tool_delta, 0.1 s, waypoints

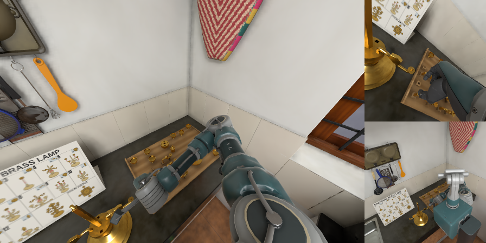R -163 571 223, 0 100 2, -62 -1 78, 17, tips 15 25 124, 15 70 126, 6 43 72, -10 41 65, -21 39 58. Base. Head -40 38. Camera 701, 0 62 79, 100 0 0

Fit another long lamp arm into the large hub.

R435492531498499501501t500500500i500500500m500500502r500500500l500500500 B499500500
